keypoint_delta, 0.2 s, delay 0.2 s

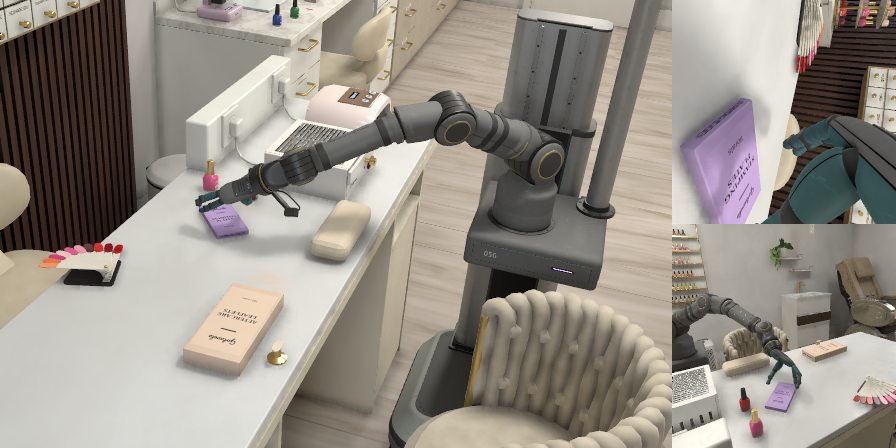R -177 859 1538, -32 69 64, -91 -4 -41, 81, tips 13 -12 102, 18 87 105, 3 91 105. Camera 906, 3 50 87, 100 -7 0

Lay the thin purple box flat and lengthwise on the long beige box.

R497531507500501499500500500t500500500i500503498m500500500
